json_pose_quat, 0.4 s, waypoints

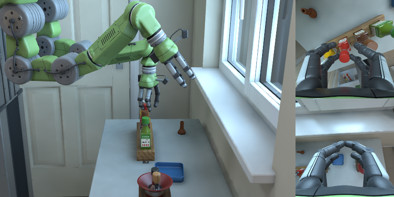R 630 -300 397, 61 0 -79, 0 -100 0, 0, tips 18 -6 146, 18 7 145, -18 24 146, -18 -24 146. L 506 65 171, 0 1 -100, -44 -90 0, 42, tips 19 29 146, 18 -29 147, -18 -21 149, -18 20 149. Base. Camera 504 -1448 719, 0 95 -32, 100 0 1
{"right": {"position": [0.630, -0.300, 0.397], "rotation": [0.001, 0.946, 0.000, 0.323], "gripper": 0.000, "thumb": [0.018, -0.006, 0.146], "index": [0.018, 0.007, 0.145], "middle": [-0.018, 0.024, 0.146], "ring": [-0.018, -0.024, 0.146]}, "left": {"position": [0.506, 0.065, 0.171], "rotation": [0.003, -0.974, 0.225, 0.000], "gripper": 0.042, "thumb": [0.019, 0.029, 0.146], "index": [0.018, -0.029, 0.147], "middle": [-0.018, -0.021, 0.149], "ring": [-0.018, 0.020, 0.149]}, "base": [0.000, 0.000, 0.000]}

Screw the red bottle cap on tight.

{"right": {"position": [0.629, -0.300, 0.397], "thumb": [0.018, -0.004, 0.145], "index": [0.018, 0.005, 0.144], "middle": [-0.018, 0.023, 0.146]}, "left": {"position": [0.493, 0.055, 0.169], "rotation": [0.003, -0.764, 0.645, -0.001], "gripper": 0.043, "index": [0.018, -0.030, 0.147], "middle": [-0.018, -0.006, 0.145], "ring": [-0.018, 0.007, 0.145]}}
